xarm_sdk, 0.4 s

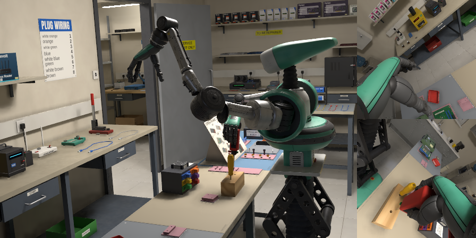R 326 -285 246, 5 6 -100, -2 100 6, 35, tips 16 21 124, 22 71 125, 5 72 125, -12 64 121, -28 67 109. L 482 331 624, 0 0 -100, -100 1 0, 96, tips 15 12 123, 21 -106 124, 4 -106 125, -13 -107 122, -28 -104 102. Base. Camera -283 1816 763, 39 -90 -18, -92 -39 -6
right.set_servo_cartesian([326.4, -285.3, 246.0, 176.8, 3.1, -179.0])
right.set_gripper_position(311)
right.move_thumb(15.7, 21.3, 124.4)
right.move_index(21.8, 71.0, 125.2)
right.move_middle(5.2, 71.9, 125.1)
right.move_ring(-11.7, 63.8, 121.4)
right.move_little(-28.0, 67.0, 109.1)
left.set_servo_cartesian([482.1, 330.6, 624.4, 179.9, -0.3, -90.5])
left.set_gripper_position(850)
left.move_thumb(15.1, 12.0, 123.1)
left.move_index(21.1, -105.7, 124.2)
left.move_middle(4.0, -106.2, 125.3)
left.move_ring(-12.5, -106.9, 121.6)
left.move_little(-28.1, -104.4, 102.2)
base.move(0.0, 0.0, 0.0)

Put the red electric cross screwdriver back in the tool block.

right.set_servo_cartesian([326.8, -286.6, 240.4, 177.9, 1.5, -178.9])
right.set_gripper_position(176)
right.move_thumb(23.7, 76.3, 95.3)
right.move_index(19.9, 36.0, 110.0)
right.move_middle(4.4, 51.7, 117.9)
right.move_ring(-10.6, 61.0, 120.5)
right.move_little(-27.9, 66.8, 109.1)
left.set_servo_cartesian([482.1, 330.9, 624.3, 179.9, -0.3, -90.5])
base.move(0.0, -0.2, 0.0)
